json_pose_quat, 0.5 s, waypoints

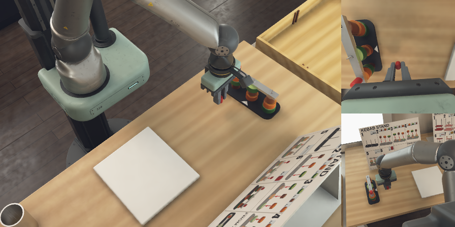R 436 226 888, 1 0 -100, 9 -100 0, 15. Camera 905 -278 1781, -48 33 -81, 65 76 -7
{"arm": {"position": [0.436, 0.226, 0.888], "rotation": [0.001, -0.999, -0.043, -0.003], "gripper": 0.015}}

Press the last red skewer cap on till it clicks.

{"arm": {"position": [0.492, 0.290, 0.955], "rotation": [0.001, -0.999, -0.043, -0.002], "gripper": 0.000}}
